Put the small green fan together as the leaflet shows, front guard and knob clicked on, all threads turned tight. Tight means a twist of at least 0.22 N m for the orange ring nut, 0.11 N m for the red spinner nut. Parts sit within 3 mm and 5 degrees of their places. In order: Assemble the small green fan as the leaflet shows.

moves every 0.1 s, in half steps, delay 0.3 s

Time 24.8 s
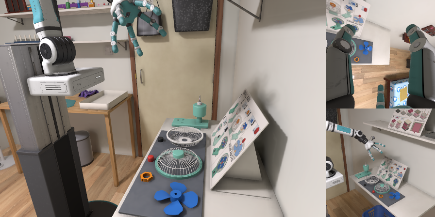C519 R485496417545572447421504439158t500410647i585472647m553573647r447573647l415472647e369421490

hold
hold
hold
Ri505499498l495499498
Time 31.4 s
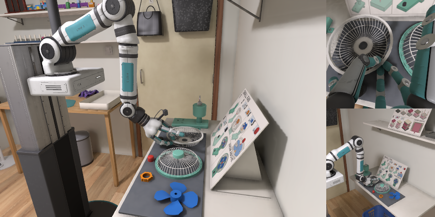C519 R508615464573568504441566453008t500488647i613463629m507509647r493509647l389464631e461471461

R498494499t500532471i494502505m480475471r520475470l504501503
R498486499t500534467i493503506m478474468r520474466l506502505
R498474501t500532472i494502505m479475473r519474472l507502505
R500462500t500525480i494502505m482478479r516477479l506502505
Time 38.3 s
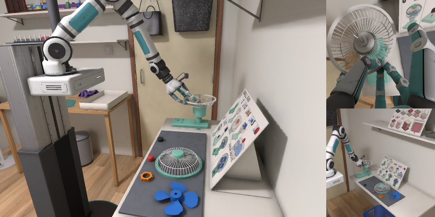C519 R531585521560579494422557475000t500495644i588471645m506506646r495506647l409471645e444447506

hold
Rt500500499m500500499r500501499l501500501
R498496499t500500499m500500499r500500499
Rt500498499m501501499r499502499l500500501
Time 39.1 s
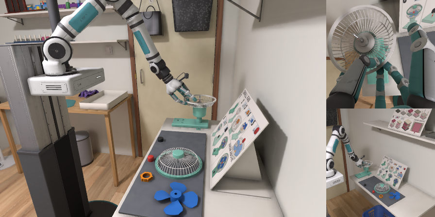C519 R531585521560580494422557474004t500491645i588471645m507508647r493508647l409471645e444447505

R483474499i511496492r499503500l490497492
R477460500i506498495l495498495
R475450501i504499497l496499497
R477448500l496499496
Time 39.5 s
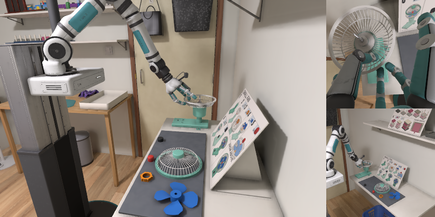C519 R530583521560580494422557475024t500479646i605466635m512516646r488516646l395466636e443446505

R484458500l496499496
R489472499l497499497
R495486497
hold
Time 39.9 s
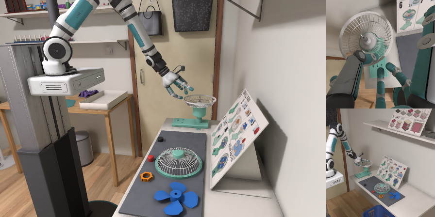C519 R526574521560580494422557475025t500479647i612463630m512517646r488517647l390465632e435439504

hold
hold
Rt500496501i499500501m502503502r498503501l501500501
Rt500480506i493502506m512516506r488516506l507502506
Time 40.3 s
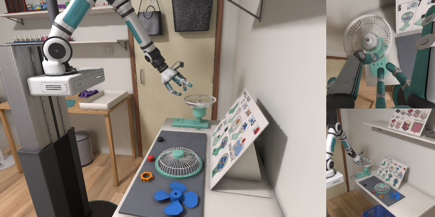C519 R525570521560580494422557475025t500479647i612463630m512517646r488517647l387464629e432437503

Rt500455506i483506512m526536506r474536506l517505512
Rt500443500i477508515m535548500r465548500l523507515
Rt500451494i480507511m530542494r470541494l521507512
hold
Rl506502503
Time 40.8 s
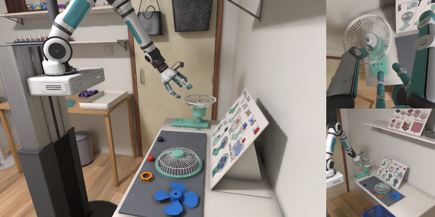C519 R525570521560580494422557475083t500449654i602467638m528539653r472539653l398467637e433437503

Rm503504498
hold
Rr499501500
R494498493497496497500t500507500i496501500m498497500r502497500l504501500
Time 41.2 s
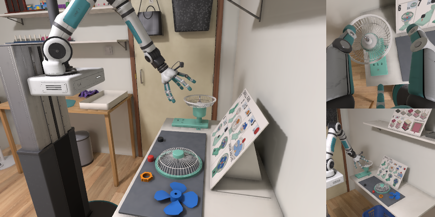C519 R525570521560580494422557475158t500411647i586472646m552572647r448572647l414472646e433437503

R491498484494492493500t500510500i492502500m496494500r505494500l507502500
R487500466485484492500t500511500i490503500m494492500r506491500l509503500
R479504448474472489500t500509500i490503500m494491500r506491500l510503500
R472510429462460490500t500506500i490503500m494491500r506491500l510503500
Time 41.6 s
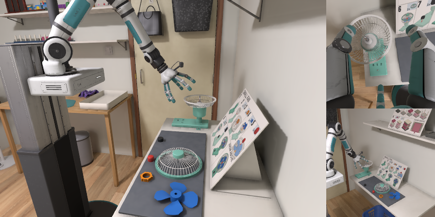C519 R525570520561579493423558472158t500414647i583473646m551571647r449571647l417473647e432437503

R465514412450450493500t500505500i490503500m494491500r506491500l510503500
R462520401443444497500t500504500i489504500m493491500r507491500l510504500
R460528393440442502500t500505500i489504500m493491500r507491500l510504500
R459532391438442509500t500507500i489504500m493491500r507491500l510504500
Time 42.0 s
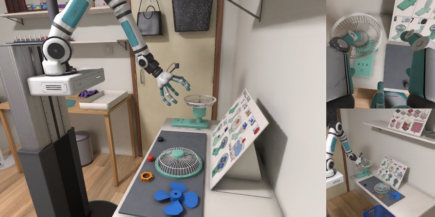C519 R520572508568572492438552442133t500425647i571477647m544560647r456560647l429477647e432436499

R459532391439444511500t500508500i489504500m493490500r507491500l511503500
R459532391439444511500t500508500i489504500m493490500r507490500l511503500
R459532391439446513500t500508500i489504500m493490500r507490500l511503500
R459532391440450515500t500509500i489503500m493491500r507490500l511504500
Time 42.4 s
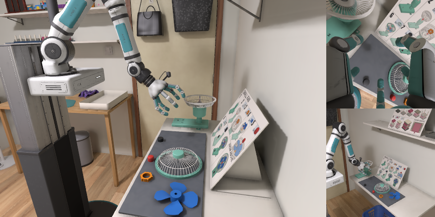C519 R512578484570571490472514405110t500432647i558481646m535549647r465549647l441481647e436437489

R459532391440452515500t500509500i489503500m493491500r507490500l511504500
R460532393441454520500t500509500i489503500m493491500r507491500l511504500
R462532392445458528500t500510500i495502500m497495500r503496500l506502500
R464530392452458538500t500510500i495502500m497496500r502497500l506502500
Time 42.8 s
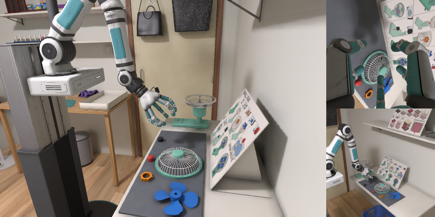C519 R503586460568572486513469406085t500443647i545485647m527538647r473538647l453485647e440440475

R461530390461458548500t500511500m499498500r501498500l504501500
R464530392477468552500t500506500
R467532395500486552500t500506500
R470534407516502550500t500507498i491503498m495493497r505493497l509503497
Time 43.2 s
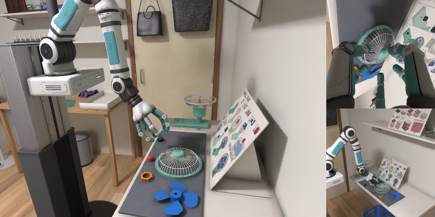C519 R495593436555580478552446434066t500455647i537488647m522531647r477531647l462488647e440444460

R476536420523512545500t500503500i499500500m500499500r501500500l501500500
R481536439523502539500t500501500m501501500r499501500
R486532456518478534500i504499501m502503501r498503501
R492526477513466525500
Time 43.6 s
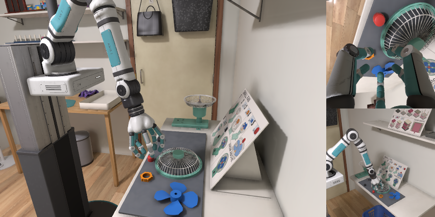C519 R487602415524596484574471440054t500464646i532490646m520528646r480527646l468490646e438447448

R496518493509472516500
R498510501505484509500l499500500
R499504502501492504500
hold
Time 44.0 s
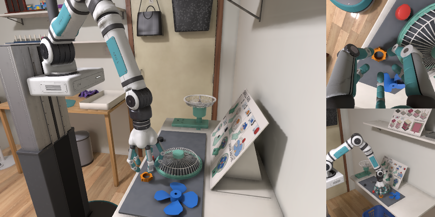C519 R484609407502600499586497450057t500463647i535489647m521530646r479529646l466489647e442457439

hold
hold
hold
hold
R499498502
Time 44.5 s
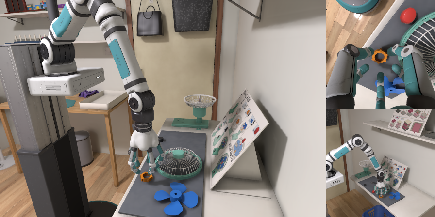C519 R484610407499600500589500455057t500463647i535489647m521530646r479529646l465489647e443459438

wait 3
R498504499500502500500
R497512497
R498522494
R498528494499502498500
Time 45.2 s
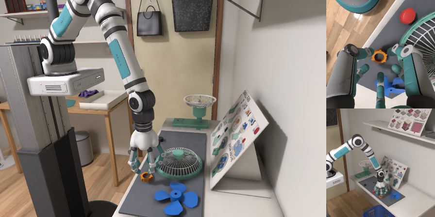C519 R484610408499600500589500454057t500463647i535489647m521530646r479529646l465489647e443459439

R497528497
R498524499t500502500i498500500m499499500r501499500l502501500
R498518501t500506500i495501500m498497500r502497500l505502500
R498510501l505502500
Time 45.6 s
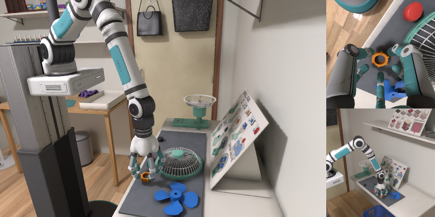C519 R484616406500600500588500453057t500463647i535489647m521530646r479529646l465489647e445463437

Rt500506500i495502500m497496500r503497500l506501500
Rt500506500i495502500r503497500l506501500
Rt500506500i495502500m497496500r502497500l506502500
Rt500501500i495502500m497496500r502496500l506502500
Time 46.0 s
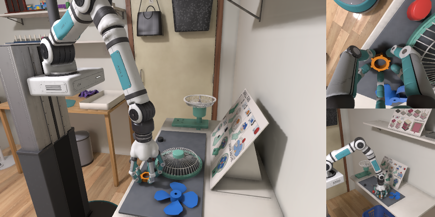C519 R484619406500600500588500453050t500469647i531490647m520527646r480527646l469490647e446466435

Ri495502500m500501500r499500500l501500499
Rt500505498i495501498m497497498r503495498l507502497
R498500501t500511495i489503494m493491495r508490494l513505493
Rt500515493i483505491m489485492r512484491l520507490
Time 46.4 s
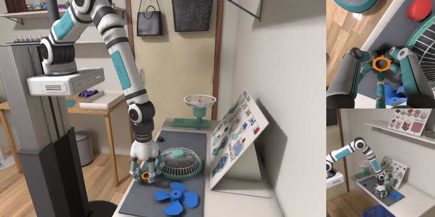C519 R484619406500600500588500453044t500472647i527492647m518524647r482526647l472491648e446466435

Ri483505491m489486492r512483491l520507490
Rt500510496i485506492m489488493r512481490l514508493
Rl513509493
R498490501i485507492m488488492r511483491
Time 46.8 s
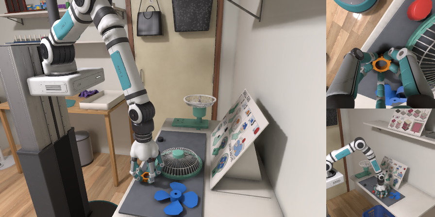C519 R484619406500600500588500453039t500477645i524491646m517522646r482526646l478490645e446467435

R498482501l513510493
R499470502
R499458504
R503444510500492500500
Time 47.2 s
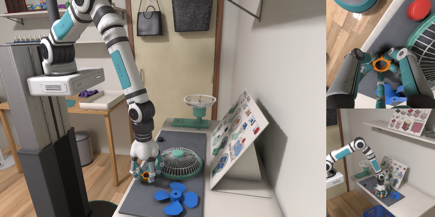C519 R484618406500600500588500453039t500477646i524492645m517523645r482526646l478491645e446466435

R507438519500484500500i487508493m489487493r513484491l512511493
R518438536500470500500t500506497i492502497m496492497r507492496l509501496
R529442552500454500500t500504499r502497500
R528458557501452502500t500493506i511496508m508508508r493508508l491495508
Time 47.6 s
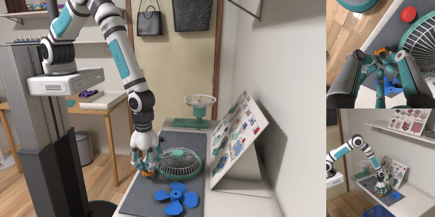C519 R485608407500600500590499457017t500485642i513497640m508514640r490514640l487498641e443459438

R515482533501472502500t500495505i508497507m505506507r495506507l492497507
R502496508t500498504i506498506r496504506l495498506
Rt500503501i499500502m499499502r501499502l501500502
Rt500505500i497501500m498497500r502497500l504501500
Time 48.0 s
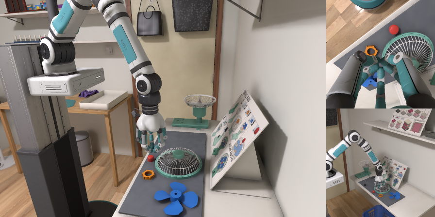C519 R490598418500600499599500485018t500484645i514496643m510514643r490515643l487496643e441451447

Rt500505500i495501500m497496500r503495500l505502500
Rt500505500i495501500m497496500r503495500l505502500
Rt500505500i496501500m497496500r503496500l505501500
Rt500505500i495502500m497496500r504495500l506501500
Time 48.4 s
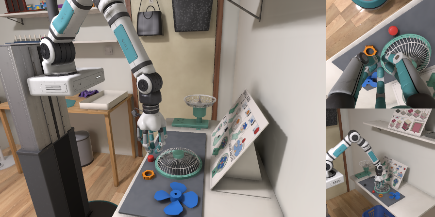C519 R490598418500600500599500486018t500486647i516495646m511515647r489515647l486495647e442451448

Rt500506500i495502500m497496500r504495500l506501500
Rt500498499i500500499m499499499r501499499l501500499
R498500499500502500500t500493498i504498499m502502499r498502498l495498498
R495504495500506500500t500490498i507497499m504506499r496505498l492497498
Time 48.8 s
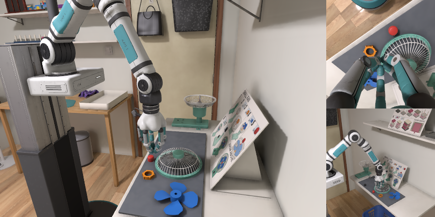C519 R490598418500600500599500486008t500490648i512497647m508511647r492511648l489497648e442451448

R492508492500512500500t500489500i509497500m506508500r494508500l489496499
R490510488500518500500t500489500i511496500m507510500r493510500l488496500
R489516482500522500500t500489500i511496500m507510500r492510500l488496500
R486520479499526498500t500489500i512496500m507510500r493510500l488496500
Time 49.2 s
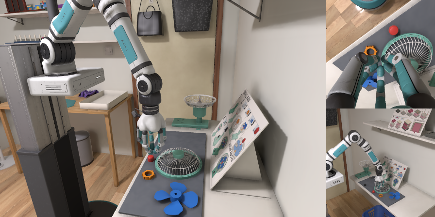C519 R490599417499600500599500483017t500483646i516495647m510513646r491513646l485495646e442451447

R486520479499530498500t500489500i512496500m507510500r493510500l489496500
R486520479500530500500t500492500
R489522482500528500500
R490522488500526500500
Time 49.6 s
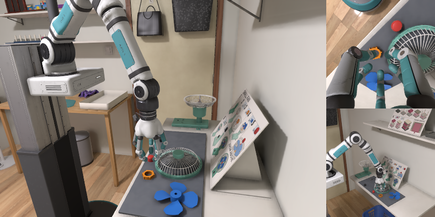C519 R488603413500600500594500465045t500469647i529491646m518524646r482524646l471491646e442454444

R492518494500522500500
R496514495499516498500l499500500
R498510499499510498500
R498506501500506500500
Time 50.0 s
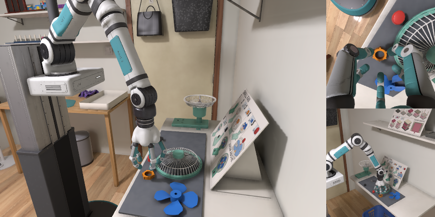C519 R486608410499600500585501447058t500463646i535488646m522530646r479530646l465489646e443457441

R498502501500504500500
hold
hold
hold
